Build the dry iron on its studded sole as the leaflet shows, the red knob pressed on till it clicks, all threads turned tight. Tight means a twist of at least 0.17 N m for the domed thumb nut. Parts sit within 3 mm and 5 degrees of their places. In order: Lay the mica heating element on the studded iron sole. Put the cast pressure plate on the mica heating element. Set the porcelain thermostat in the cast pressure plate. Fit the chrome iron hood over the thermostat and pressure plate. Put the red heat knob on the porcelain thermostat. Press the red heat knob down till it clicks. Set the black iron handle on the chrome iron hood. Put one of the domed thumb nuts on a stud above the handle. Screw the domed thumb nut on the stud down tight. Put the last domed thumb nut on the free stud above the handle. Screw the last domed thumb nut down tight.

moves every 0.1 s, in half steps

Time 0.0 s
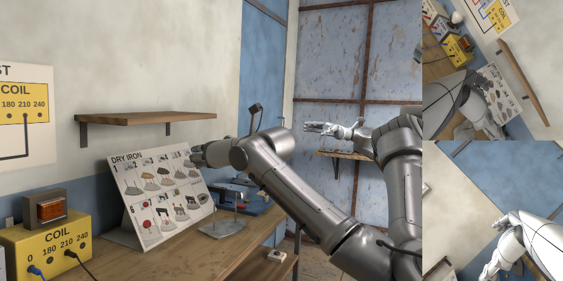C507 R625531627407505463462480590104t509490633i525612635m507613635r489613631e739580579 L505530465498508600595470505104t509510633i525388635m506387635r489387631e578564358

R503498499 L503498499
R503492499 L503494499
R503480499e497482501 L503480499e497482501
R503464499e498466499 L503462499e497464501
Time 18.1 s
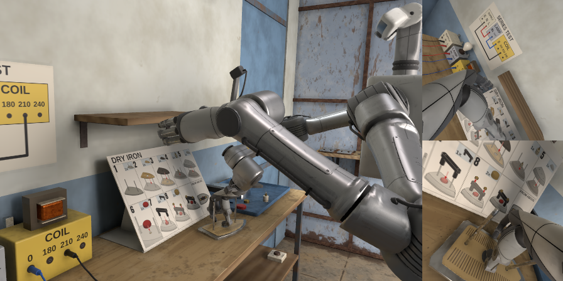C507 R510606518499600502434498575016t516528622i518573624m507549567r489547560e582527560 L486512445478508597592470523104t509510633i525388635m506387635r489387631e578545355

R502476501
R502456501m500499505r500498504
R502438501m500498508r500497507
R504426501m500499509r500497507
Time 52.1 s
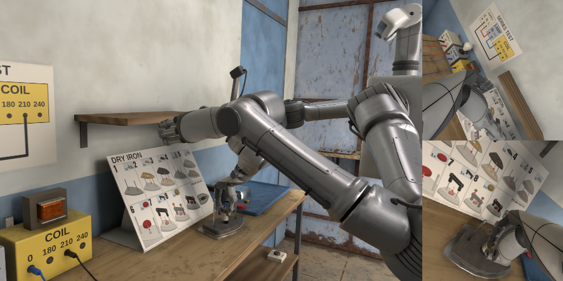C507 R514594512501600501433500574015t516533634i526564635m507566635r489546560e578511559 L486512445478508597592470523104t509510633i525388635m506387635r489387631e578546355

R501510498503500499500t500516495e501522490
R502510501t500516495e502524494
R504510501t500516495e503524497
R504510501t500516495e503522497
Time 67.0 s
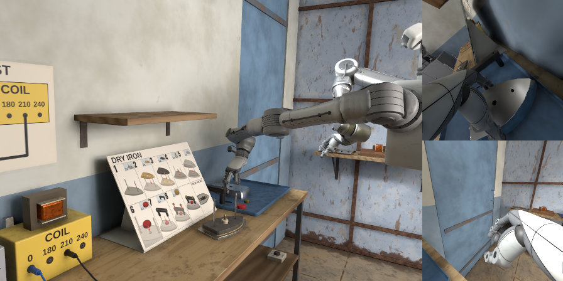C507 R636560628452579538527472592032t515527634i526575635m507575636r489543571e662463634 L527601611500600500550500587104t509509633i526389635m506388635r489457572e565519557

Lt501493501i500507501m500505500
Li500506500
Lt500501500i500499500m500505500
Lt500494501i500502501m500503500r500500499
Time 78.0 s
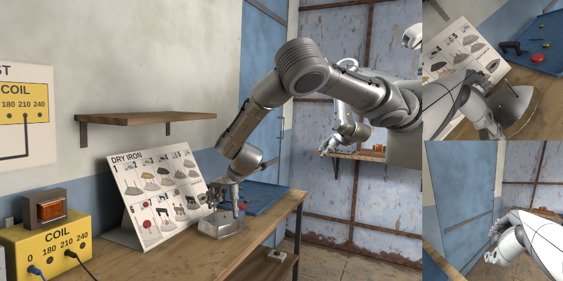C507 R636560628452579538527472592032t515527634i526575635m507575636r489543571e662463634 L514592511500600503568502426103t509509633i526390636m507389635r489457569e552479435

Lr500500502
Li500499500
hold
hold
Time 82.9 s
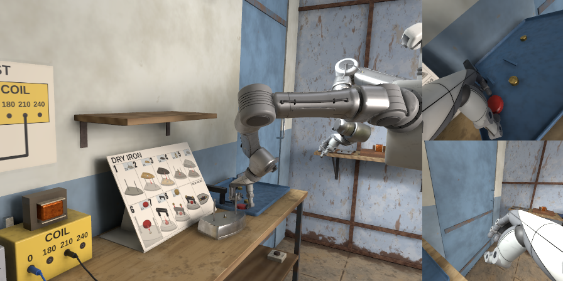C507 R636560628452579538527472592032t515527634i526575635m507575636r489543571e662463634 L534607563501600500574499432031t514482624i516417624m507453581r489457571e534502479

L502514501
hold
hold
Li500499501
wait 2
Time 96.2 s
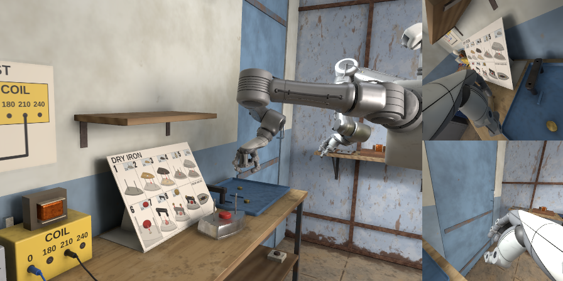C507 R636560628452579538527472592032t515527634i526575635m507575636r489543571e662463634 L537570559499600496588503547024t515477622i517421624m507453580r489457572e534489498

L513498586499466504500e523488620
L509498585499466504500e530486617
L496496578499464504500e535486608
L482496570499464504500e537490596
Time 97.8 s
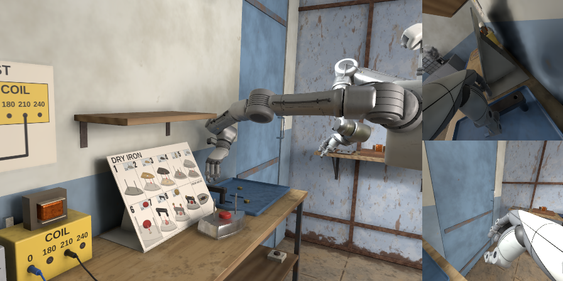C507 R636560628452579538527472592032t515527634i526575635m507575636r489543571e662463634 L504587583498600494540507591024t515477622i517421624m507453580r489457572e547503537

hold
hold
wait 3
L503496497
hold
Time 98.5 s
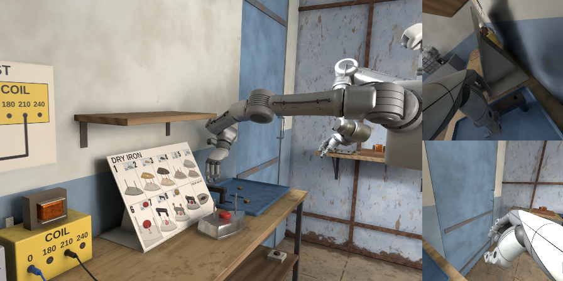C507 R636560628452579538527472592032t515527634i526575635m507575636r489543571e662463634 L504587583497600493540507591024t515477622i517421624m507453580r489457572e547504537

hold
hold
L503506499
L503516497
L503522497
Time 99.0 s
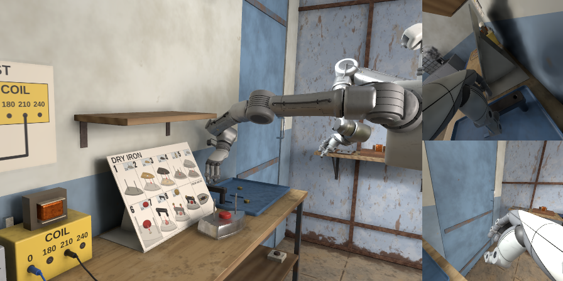C507 R636560628452579538527472592032t515527634i526575635m507575636r489543571e662463634 L504589583497600493540507591024t515477622i517421624m507453580r489457572e547505537

L501522498
L503522499
L504520499
L504514499
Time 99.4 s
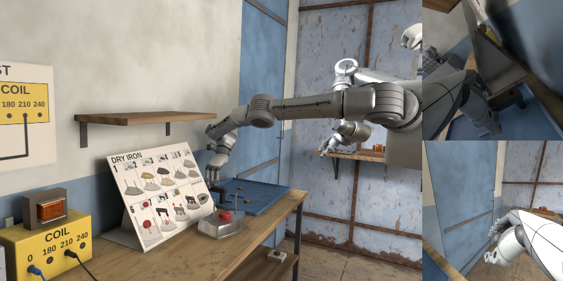C507 R636560628452579538527472592032t515527634i526575635m507575636r489543571e662463634 L503593582498600493540507591024t515477622i517421624m507453580r489457572e548508539

L503510499
hold
hold
hold
hold
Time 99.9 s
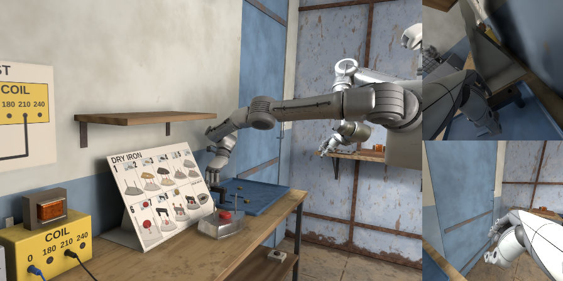C507 R636560628452579538527472592032t515527634i526575635m507575636r489543571e662463634 L503596582497600493540507591024t515477622i517421624m507453580r489457572e549510539

Lt500498500i500502500
Lt501495500i501505500
hold
Lt501495500i501505500
Lt501495500i501505500
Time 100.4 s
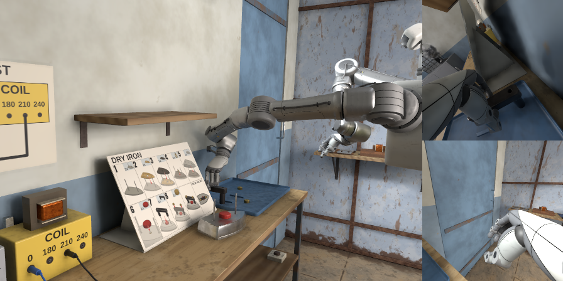C507 R636560628452579538527472592032t515527634i526575635m507575636r489543571e662463634 L503596583497600493540507591017t516472622i518426624m507453580r489457572e549510539

Lt501495500i500505500
Lt500499500i500505500
Lt500496499i500504499m500500499r500500499
L503498497t501489496i502510495m500500497r500500497
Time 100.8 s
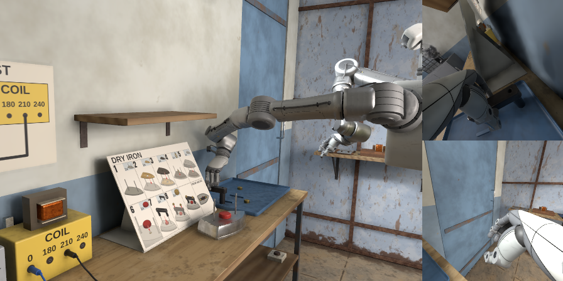C507 R636560628452579538527472592032t515527634i526575635m507575636r489543571e662463634 L503596583497600493540507591013t516471623i518430624m507453580r489457571e549510539

Lt502481494i503516492m500500496
L503494499t501480493i503517491r500500497
L503484499t501480494i503518492m500500497r500500497
L504468499t501480493m500500497r500500497
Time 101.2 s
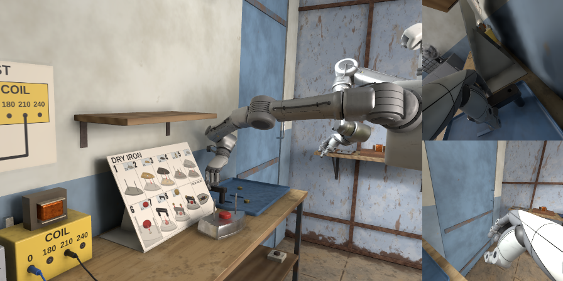C507 R636560628452579538527472592032t515527634i526575635m507575636r489543571e662463634 L503595582497600493540507591011t516469622i518431623m507453576r489457567e548509539

L513446500500502500500t501480493m500500497r500500497
L525430502500508500500t501480493m500500497r500499497
L555434507500520500500t501480493m500500497r500499497
L582450511499530497500t501480493m500500497r500499497
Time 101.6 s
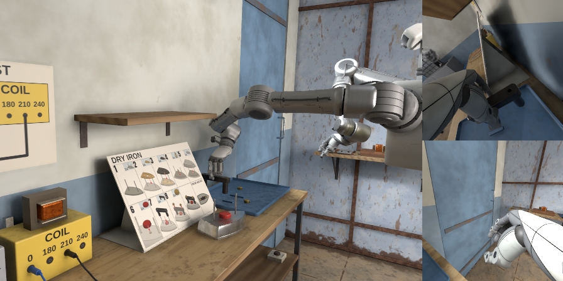C507 R636560628452579538527472592032t515527634i526575635m507575636r489543571e662463634 L509583583497600494546507588011t517469622i518431623m507453572r489456563e545498534

L599466512497534497500t501480493m500500497
L603476514497536497500t501480493m500499497r500499498
L596480509497536497500t501480493
L583482503499536496500t501480493m500499499r500498499
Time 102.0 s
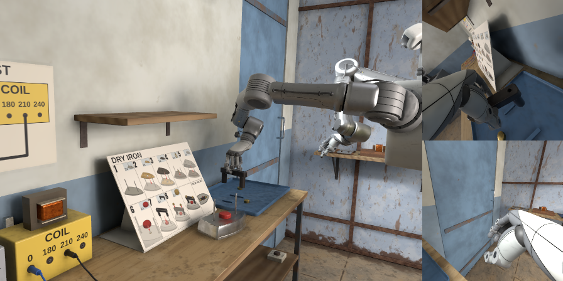C507 R636560628452579538527472592032t515527634i526575635m507575636r489543571e662463634 L529577586496600494568507573011t517469622i518431623m507452568r489455561e544490532

L568480490499536496500t501480493
L553480477499536496500t501480493
L533478462499536496500t501480493
L514476450499536497500t501480493
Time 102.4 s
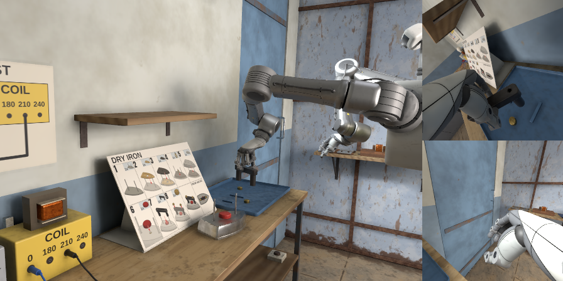C507 R636560628452579538527472592032t515527634i526575635m507575636r489543571e662463634 L540574582497600495585505553011t517469622i518431623m507452568r489453560e542483526

L495474436499536497500t501480493
L480474422501536496500t501480493
L465472413501534496500t501480493
L454472406501534498500t501480493
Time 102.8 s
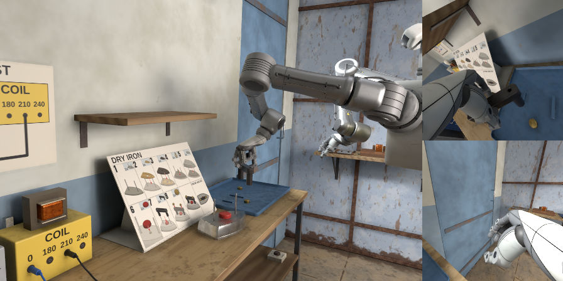C507 R636560628452579538527472592032t515527634i526575635m507575636r489543571e662463634 L535568567497600496596504529011t517469622i518431623m507452568r489453560e538475505

L454474406501534498500t501480493
L456474406503534499500t501480493
L461476412503536499500t501480493e517478361
L465480418502536501500t501480493e526484372
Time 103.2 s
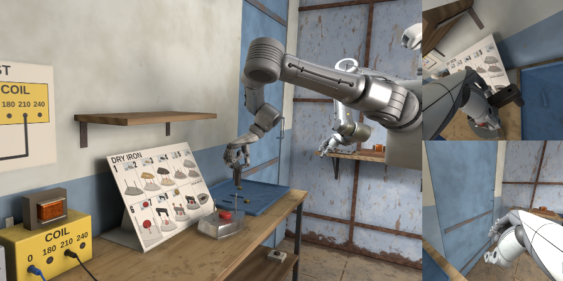C507 R636560628452579538527472592032t515527634i526575635m507575636r489543571e662463634 L526564547498600498600502503011t517469622i518431623m507452568r489453560e539470475

L471484426502536501500t501480493
L476486431500536500500t501480493
L480490437500536500500t501480493
L485494441502534501500t501480493
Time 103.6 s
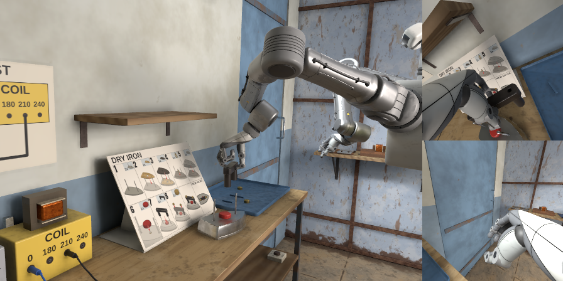C507 R636560628452579538527472592032t515527634i526575635m507575636r489543571e662463634 L520561532498600499597502476011t517469622i518431623m507452568r489453560e546469450

L488496446502536501500t501480493
L491496449500536500500t501480493
L493496450501536498500t501480493
L493496450503536499500t501480493
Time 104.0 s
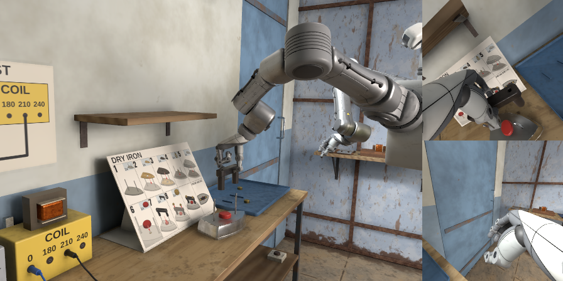C507 R636560628452579538527472592032t515527634i526575635m507575636r489543571e662463634 L517561521498600500587502452011t517469622i518431623m507452568r489453560e556471433

L492498451502534501500t501480493
L492498458502530501500t501480493
L494506471502520501500t501480493
L497512484502512501500t501480493
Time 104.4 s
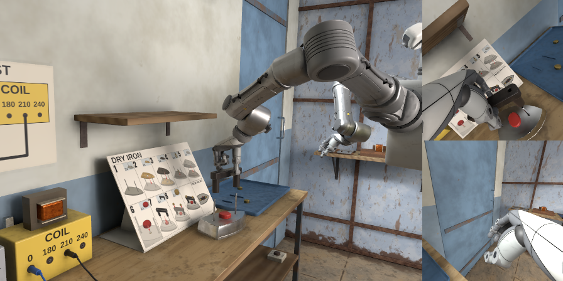C507 R636560628452579538527472592032t515527634i526575635m507575636r489543571e662463634 L515562513498600502575503434011t517469622i518431623m507452568r489453560e564472424

L502510494t501480493
L503502499t501480493
Lt501480493
L504498499t500480493
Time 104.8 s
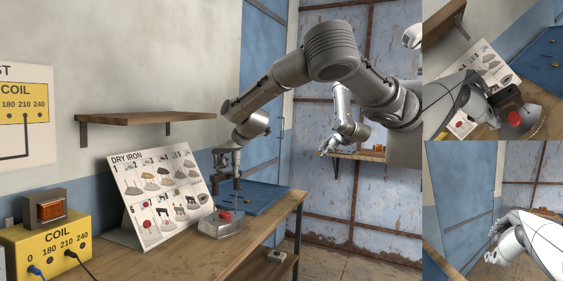C507 R636560628452579538527472592032t515527634i526575635m507575636r489543571e662463634 L515563512498600502574503433011t517469622i518431623m507452568r489453560e564472423

Lt500480493
Lt500480493
Lt500480493
Lt500480493
L504496501t500480493
Lt500480493
Lt500480493
Lt500480493
Lt500480493
Lt500480493
L504502501499502502500t500480493
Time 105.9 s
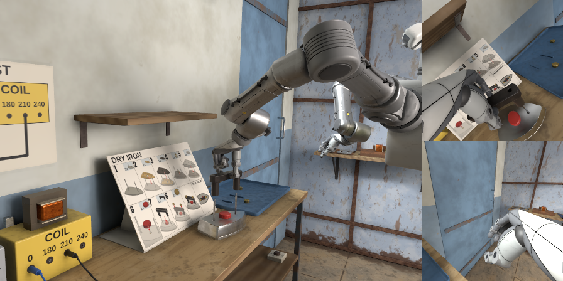C507 R636560628452579538527472592032t515527634i526575635m507575636r489543571e662463634 L515563512498600502574503433011t517469622i518431623m507452568r489453560e564472424

L504508501t500480493
L504512499501502503500t500480493
L503512499t500480493
L504510499t500480493
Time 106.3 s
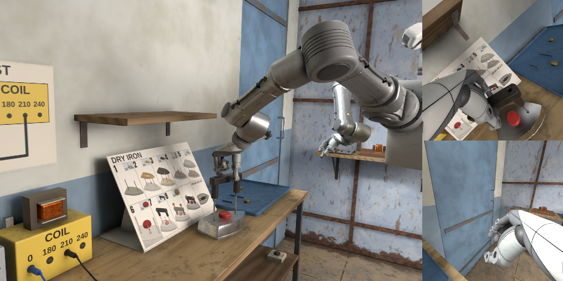C507 R636560628452579538527472592032t515527634i526575635m507575636r489543571e662463634 L515566512497600503573504432011t517469622i518431623m507452568r489453560e563472424

L504508501t500480493
L504514501t500480493
L503524499t500480493
L503532499t500480493
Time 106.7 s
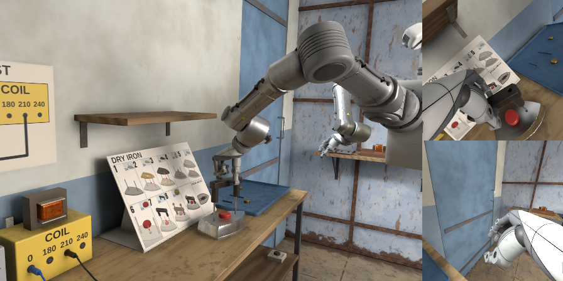C507 R636560628452579538527472592032t515527634i526575635m507575636r489543571e662463634 L515570512497600503573505432011t517469622i518431623m507452568r489453560e561472426

L502538501t500480493
L504540499t500480493
L504540499t500480493
L504538499t500480493
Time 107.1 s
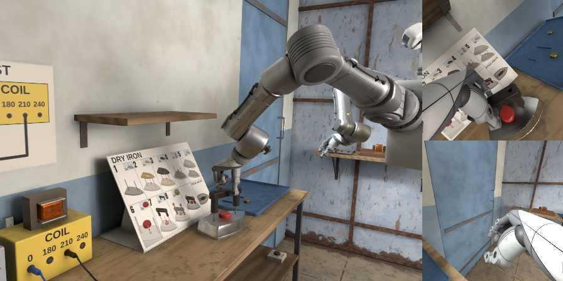C507 R636560628452579538527472592032t515527634i526575635m507575636r489543571e662463634 L515579512497600503573504432011t517469622i518431623m507452568r489453560e556473431

L504532501t500480493
L504524501t500480493i503517493
L502514501t500480493
L503508499t500480493
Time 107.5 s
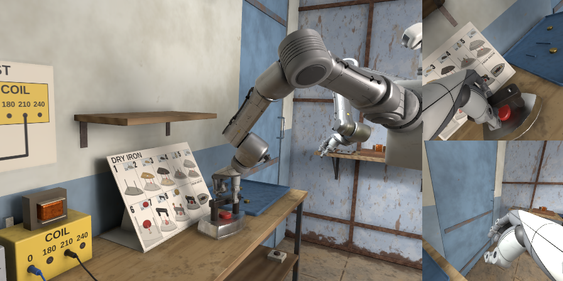C507 R636560628452579538527472592032t515527634i526575635m507575636r489543571e662463634 L515585512497600503573505432011t517469622i518431623m507452568r489453560e553474435

Lt500480493
Lt500480493
Lt500480493i503518492
Lt500480493
Lt500480493
Lt500480493
Lt500490497i502509497
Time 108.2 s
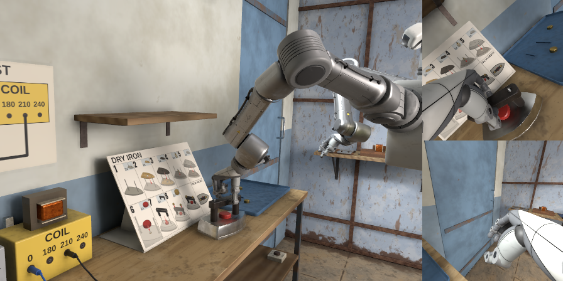C507 R636560628452579538527472592032t515527634i526575635m507575636r489543571e662463634 L515586512497600503573505432011t517469622i518431623m507452568r489453560e553474435

L504498499500502500500t500499500i500501500
Lt500501500i500499500
L502498501500500500500
L502490501500498500500t500501500
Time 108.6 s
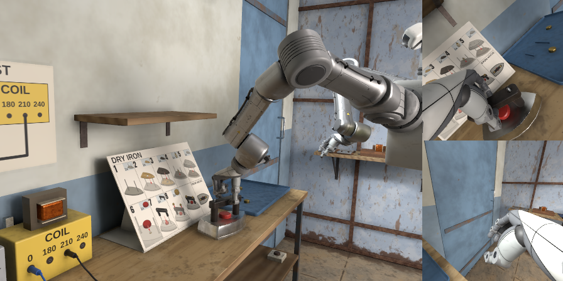C507 R636560628452579538527472592032t515527634i526575635m507575636r489543571e662463634 L515586512497600503572504431014t516471622i518429623m507452568r489453560e553474435

L502478501i500499500
L503460499t499503500i499497500
L503442499499498502500i499496500
L500426494501494504500i500498500m500501503r500501503
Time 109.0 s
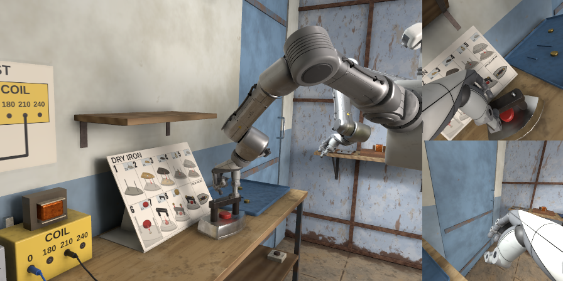C507 R636560628452579538527472592032t515527634i526575635m507575636r489543571e662463634 L515578512496600503573505432018t516473622i517426623m507452568r489453560e557473431

L494420486501486509500i500499500m500501506r500501505
L488422479502482513500m500500506r500501506e542500454
L486430477501480515500m500500507r500501506
L489444482502482513500m499500506r500502505
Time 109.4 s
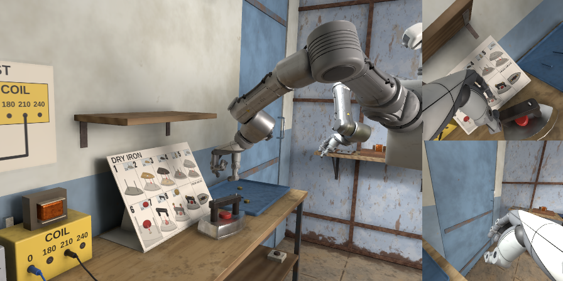C507 R636560628452579538527472592032t515527634i526575635m507575636r489543571e662463634 L512562508487599503580512441019t516474622i517425623m507453575r489455567e566473421

L493462487501488509500r500502504
L495478494501494504500m500500502
Lm500500501
L503496499m500500501
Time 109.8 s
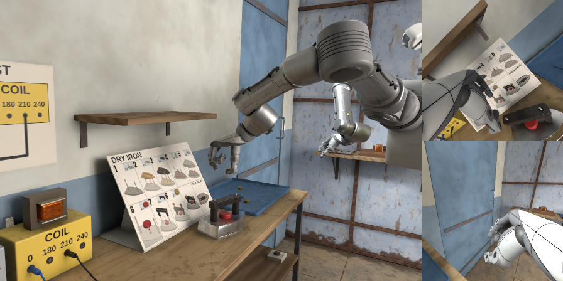C507 R636560628452579538527472592032t515527634i526575635m507575636r489543571e662463634 L510557506483599503583516446019t516474622i517425623m507453580r489457571e569473419

hold
hold
B501502502
B503510509
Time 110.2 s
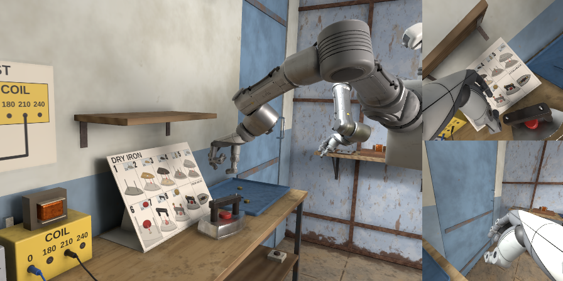C507 R635560628451579538527472592032t515527634i526575635m507575636r489543571e662463634 L510557505483599503583516447019t516474622i517425623m506453580r489457571e569473418

B505521519
B508532529
B510541538
B512549546
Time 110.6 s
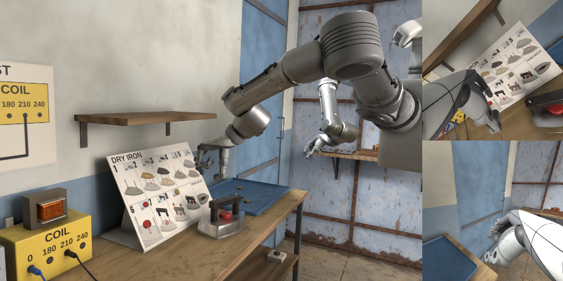C507 R611560616448579533518472594032t515527634i526575635m507575636r489543571e640463626 L498557482483599501588516454019t516474622i517425623m506453580r489457571e565473403

B513555552
B514559556
B514561558
B514562558
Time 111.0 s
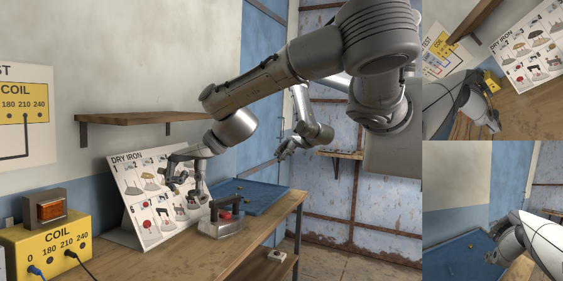C507 R571560589443579524502472596032t515527634i526575635m507575636r489543571e600463604 L482557438483599498594516470019t516474622i517425623m506453580r489457571e562473373

B514559555
B513554551
B512548545
B510540538
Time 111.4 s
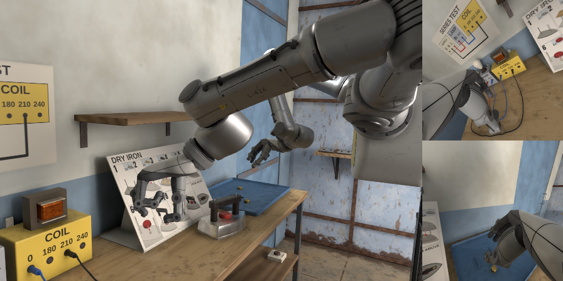C507 R541560560441579516488472595032t515527634i526575635m507575636r489543571e566463579 L474558398484599496597516483019t516474622i517425623m506453580r489457571e563473344

B508530529
B505520519
B502509508
hold
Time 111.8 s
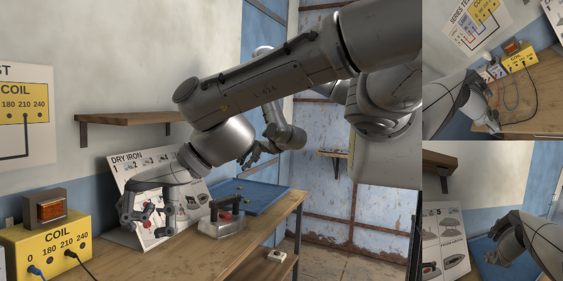C507 R532560550440579513484472595032t515527634i526575635m507575636r489543571e553463567 L473558385484599495598516488019t516474622i517425623m506453580r489457571e564473332

hold
hold
hold
hold
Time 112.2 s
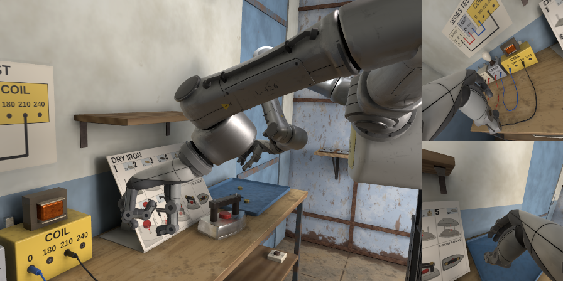C507 R533560550440579513484472595032t515527634i526575635m507575636r489543571e554463567 L473557386484599495598516488019t516474622i517425623m506453580r489457571e564473332

hold
hold
hold
Rt500499500i500501500m500499499
